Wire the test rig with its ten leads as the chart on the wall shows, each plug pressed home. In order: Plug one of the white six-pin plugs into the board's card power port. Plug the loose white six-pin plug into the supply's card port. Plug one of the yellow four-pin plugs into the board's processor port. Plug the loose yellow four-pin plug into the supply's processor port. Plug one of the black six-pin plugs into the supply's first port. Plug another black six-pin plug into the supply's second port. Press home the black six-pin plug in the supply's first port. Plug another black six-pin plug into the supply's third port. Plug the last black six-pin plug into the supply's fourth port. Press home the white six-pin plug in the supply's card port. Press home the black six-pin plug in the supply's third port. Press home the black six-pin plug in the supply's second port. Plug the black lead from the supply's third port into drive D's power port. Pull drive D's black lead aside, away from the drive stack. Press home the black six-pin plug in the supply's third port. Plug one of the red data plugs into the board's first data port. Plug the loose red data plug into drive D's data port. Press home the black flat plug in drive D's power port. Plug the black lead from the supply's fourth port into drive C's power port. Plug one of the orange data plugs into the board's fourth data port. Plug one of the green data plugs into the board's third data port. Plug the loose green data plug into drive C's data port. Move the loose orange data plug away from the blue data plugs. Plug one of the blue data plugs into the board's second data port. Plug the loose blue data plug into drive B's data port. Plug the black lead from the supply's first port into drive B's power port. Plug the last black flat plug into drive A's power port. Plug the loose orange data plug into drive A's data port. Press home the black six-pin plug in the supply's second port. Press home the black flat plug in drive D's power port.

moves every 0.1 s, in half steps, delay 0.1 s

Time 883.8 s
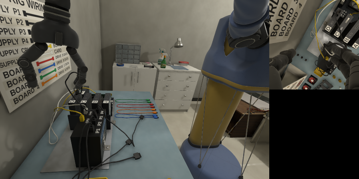C524 R437536346483598498582515555099t500438676i515560678m485560678e562422355

R506468503
R506468503
R503478503
hold
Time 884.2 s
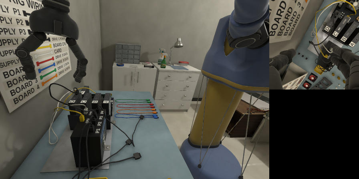C524 R438530346483598498582515555099t500438676i515560678m485560678e563419356

hold
hold
hold
hold
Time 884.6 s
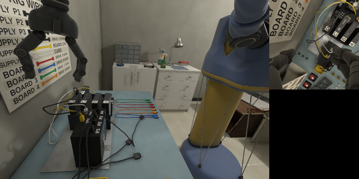C524 R437530346483599498582515555099t500438676i515560678m485560678e563419357

hold
hold
hold
hold
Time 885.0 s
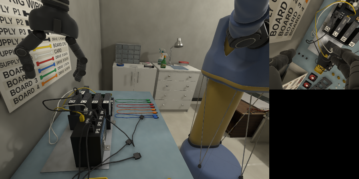C524 R437530346483599498582515555099t500438676i515560678m485560678e563419357

hold
hold
R530498502501512496500t500496500i500504500m500504500
R557502501502522490500t500487500i500513500m500513500e507488502
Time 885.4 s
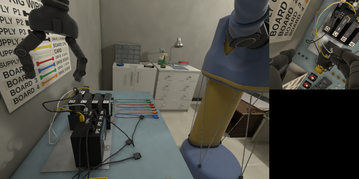C524 R438530346483599499583515554099t500438676i515560678m485560678e563419357

R568502501503526489500t500479500i500520500m500520500e510482504
R566502502504528487500t500475500i500524500m500522500e503486509
R565502501503528486500t500486501i500514501m500513501e500490508
R564506502500528486500t500494500i500509499m500510499e497488511
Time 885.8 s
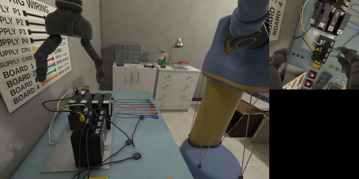C524 R452532345492600503593507537149t500413677i515585678m485584679e569413356

R564506502500526486500t500496499e497484517
R564504502500526486500t500497499
R564506502499526487500
R561512502499524487500i500501500
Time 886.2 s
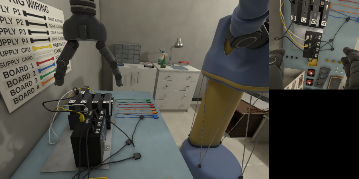C524 R466534345502600503599498517152t500408676i515590678m485590678e572407358

R555522505500522489500
R549528505499520490500
R541534505497516491500
R535536505499512493500
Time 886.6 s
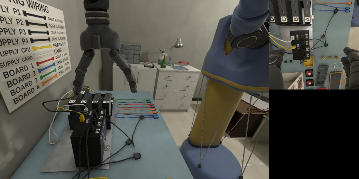C524 R477539346510600501600490501152t500408676i515591678m485590678e573404360

R534540506499512493500
R528538506499510496500
R517536506499506499500
R508532503499502499500
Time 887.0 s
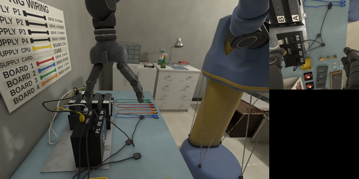C524 R483549346513599499599487493152t500408676i515591678m485590678e572405359

R506530503
R503526503
R501514501
hold
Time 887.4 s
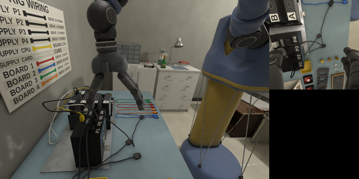C524 R484556347514599499599486492152t500408676i515591678m485590678e570409358

hold
hold
hold
hold
R503504503
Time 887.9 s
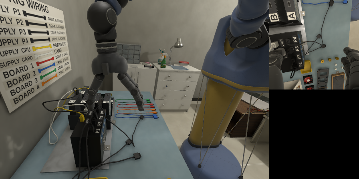C524 R484556346514599499599486493152t500408676i515591678m485590678e570409358

R504510504
R504510504
R506506503
R507504504
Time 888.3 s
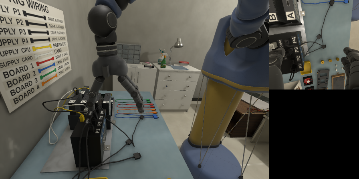C524 R484558347514599499599486493152t500408676i515591678m485590678e569410357

R507502504
R506500503
R507500502
R507500502
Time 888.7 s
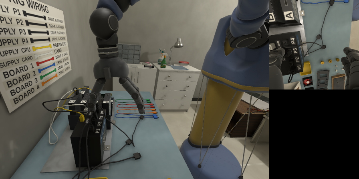C524 R485559347514599499599486493152t500407676i515591678m485590678e570411356

R508500503
R506500503
Rt500503502
Rt500504502
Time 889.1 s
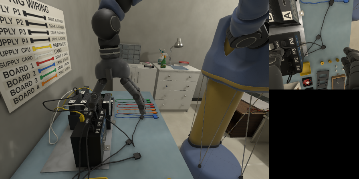C524 R486559347513599499599487492152t500406675i515591678m485590678e571411356

hold
Rt500505502
R504500501
R506502500
